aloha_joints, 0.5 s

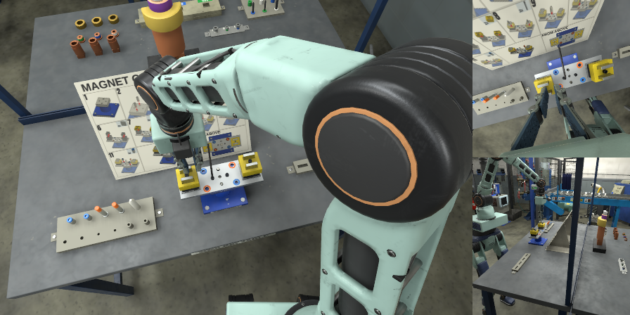R joints -9 23 32 110 -16 51 36, 390 257 192, 0 -1 -100, 22 -98 1, 17. Torso joints 430. Base. Camera 87 145 824, 46 1 -89, 1 -100 0
[-0.159, 0.394, 0.559, 1.926, -0.272, 0.898, 0.637, 0.12, 0.430, 0.000, 0.000, 0.000]

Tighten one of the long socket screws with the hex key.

[-0.095, 0.424, 0.507, 2.004, -0.287, 0.785, 0.602, 0.12, 0.430, 0.000, 0.000, 0.000]
